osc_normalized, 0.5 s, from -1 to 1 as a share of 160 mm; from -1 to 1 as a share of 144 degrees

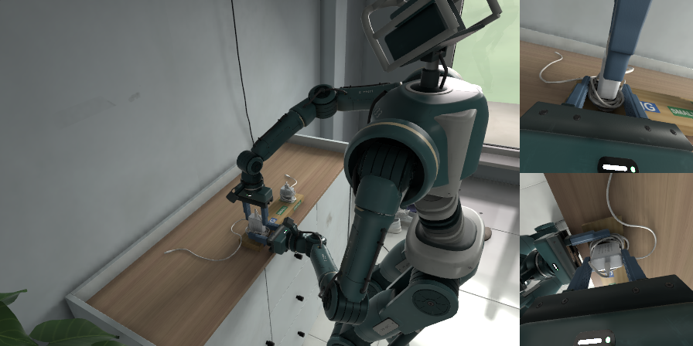R 461 123 87, 1 -3 -100, 100 1 1, 53. L 464 122 38, 100 1 -5, 1 -100 -1, 56. Base. Camera -104 895 809, 49 -71 -50, -84 -53 -8

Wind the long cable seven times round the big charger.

[0.000, 0.000, 0.000, 0.000, 0.000, 0.000, 0.20, 0.003, -0.012, 0.000, 0.000, 0.000, -0.003, 0.16, 0.000, 0.000, 0.000]
